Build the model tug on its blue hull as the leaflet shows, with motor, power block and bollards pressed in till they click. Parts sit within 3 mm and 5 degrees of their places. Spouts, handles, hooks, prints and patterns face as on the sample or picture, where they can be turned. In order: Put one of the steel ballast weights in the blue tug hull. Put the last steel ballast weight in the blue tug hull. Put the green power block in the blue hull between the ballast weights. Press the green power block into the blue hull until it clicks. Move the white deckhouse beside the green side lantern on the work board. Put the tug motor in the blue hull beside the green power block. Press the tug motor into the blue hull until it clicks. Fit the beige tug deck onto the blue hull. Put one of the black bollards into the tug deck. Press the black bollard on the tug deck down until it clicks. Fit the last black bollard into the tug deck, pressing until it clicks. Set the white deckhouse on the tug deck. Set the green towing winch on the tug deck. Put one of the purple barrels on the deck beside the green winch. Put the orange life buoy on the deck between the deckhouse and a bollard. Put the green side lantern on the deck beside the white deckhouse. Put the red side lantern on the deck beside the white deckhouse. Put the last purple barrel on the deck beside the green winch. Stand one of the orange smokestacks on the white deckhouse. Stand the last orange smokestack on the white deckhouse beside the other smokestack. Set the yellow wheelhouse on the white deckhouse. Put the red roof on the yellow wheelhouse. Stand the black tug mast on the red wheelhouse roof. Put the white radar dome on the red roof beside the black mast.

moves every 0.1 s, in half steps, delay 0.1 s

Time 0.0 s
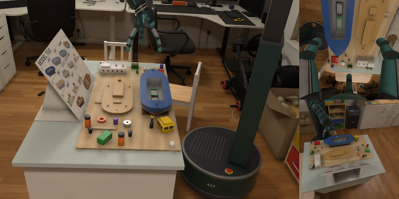C530 R498619573500600500408500538148t500416653i573542653m427542653e542550604

hold
B500500498
B500500492
B501500483
B501500474
R498500504 B502500466
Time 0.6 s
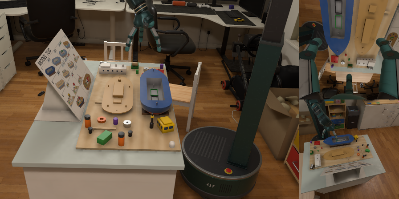C530 R497619576500600500408500540148t500416653i573542653m427542653e541550606

B502500458
B502500450
B502500444
R501498503 B503500438
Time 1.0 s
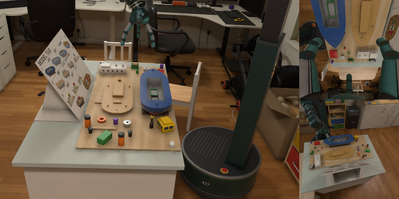C530 R491619593500600500414500550148t500416653i573542653m427542653e539549618

B503500432
B503500426
R500502502 B504500422
B504500418
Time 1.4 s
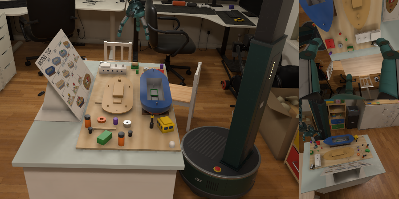C530 R486619622500600500425500566148t500416653i573542653m427542653e538549637

B504500415
B504500412
B504500412
B504500412
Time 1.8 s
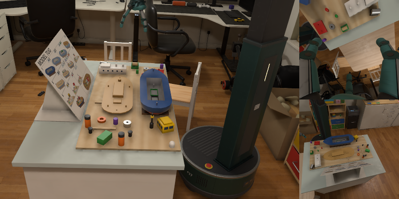C530 R488619660500600500443500582148t500416653i573542653m427542653e542549662

B504500412
B504500412
B504500415
B504500418
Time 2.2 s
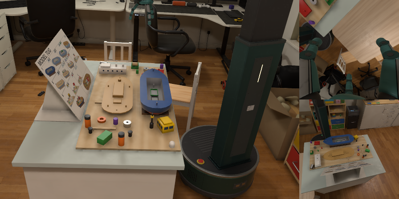C530 R499619697500600500465500594148t500416653i573542653m427542653e552549685

B504500422
B503500427
B503500432
B503500439
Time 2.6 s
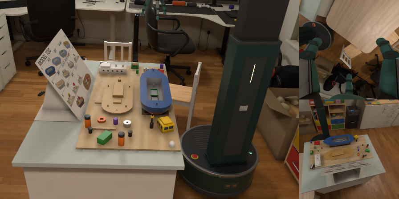C530 R517619727500600500486500599148t500416653i573542653m427542653e566549704

B503500445
B502500452
R499500498 B502500460
B502500468
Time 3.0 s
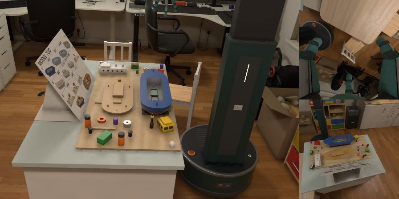C530 R534619745500600500503500600148t500416653i573542653m427542653e578549715

B501500476
B501500485
R497498497
B496500501
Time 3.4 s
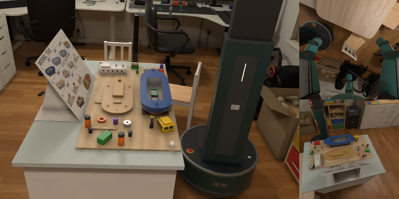C530 R543619753500600500510500599148t500416653i573542653m427542653e585549719

R499500499 B488500506
B478500510
B469499516
B459499520
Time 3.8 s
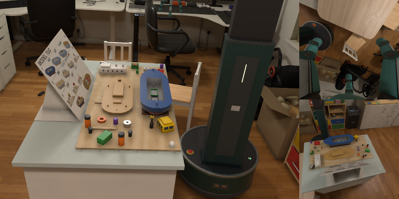C530 R541619749500600500509500600148t500416653i573542653m427542653e583550714

B451499523
R499498496 B444499524
B439498528
B434498531
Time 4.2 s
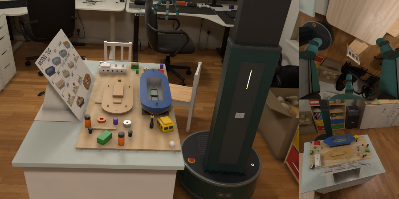C530 R533619723500600500503500600148t500416653i573542653m427542653e577550692

B430498531
B428498531
B426498533
B427497533
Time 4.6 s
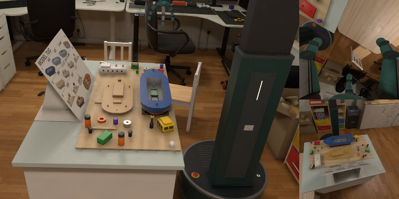C530 R523619685500600500494500600148t500416653i573542653m427542653e570550659

R500500500 B428498531
B432498529
B436498527
B441498527
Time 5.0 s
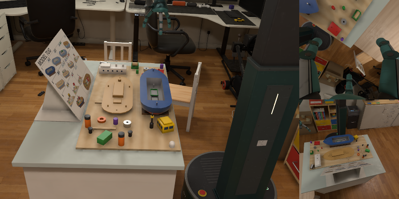C530 R517619645500600500485500599148t500416653i573542653m427542653e566549623

B447498522
R502500504 B455499519
B463499515
B472499511
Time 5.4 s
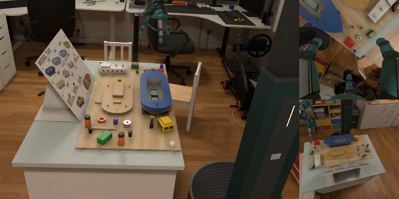C530 R515619614500600500478500598148t500416653i573542653m427542653e566549596

B481499508
hold
B499500504
B504500511
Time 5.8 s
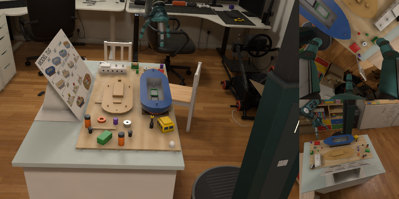C530 R515619603500600500476500597148t500416653i573542653m427542653e566550586

R500502504 B506500523
B509500534
R498500496 B511500543
B514500552
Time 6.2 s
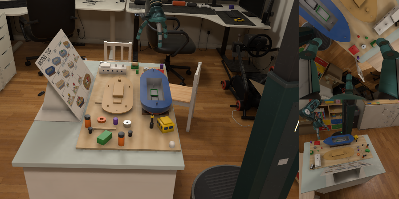C530 R511619599500600500471500596148t500416653i573542653m427542653e562550585

R497500499 B516500560
B518501567
B519501573
R500500498 B521501578
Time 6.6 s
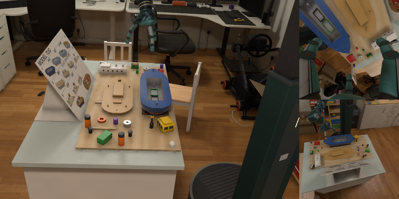C530 R498619583500600500456500590148t500416653i573542653m427542653e552549577

B522501583
B523502587
B524502590
B524502589
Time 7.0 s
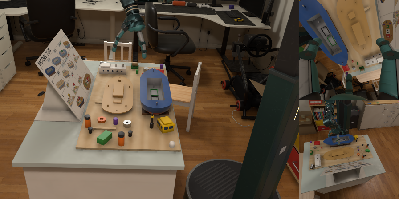C530 R485619557500600500437500578148t500416653i573542653m427542653e539549564

B524502588
B523502587
B522502583
B521502579
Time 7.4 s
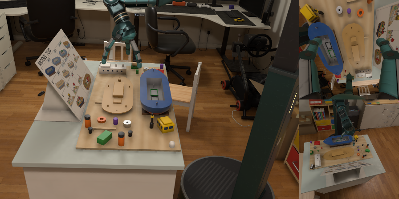C530 R478619528500600500420500560148t500416653i573542653m427542653e528549546

B520502573
B518501566
B516501558
B514501550
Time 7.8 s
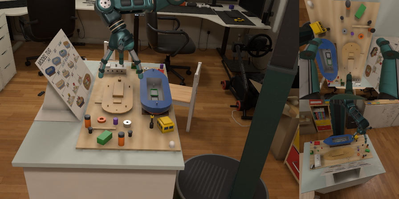C530 R478619501500600500409500542148t500416653i573542653m427542653e523549530

B512501542
R501500503 B509501532
B506501522
B503501511
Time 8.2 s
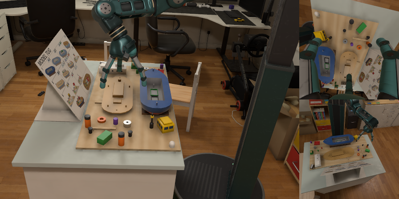C530 R481619485500600500405500530148t500416653i573542653m427542653e522549520

R501498503
hold
hold
hold
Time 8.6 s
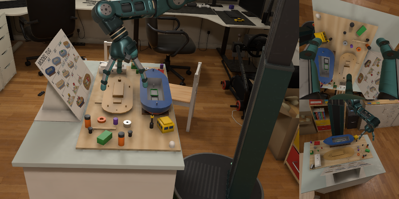C530 R481619483500600500404500528148t500416653i573542653m427542653e522550518

hold
B500500500 E498500
E481500
E452500
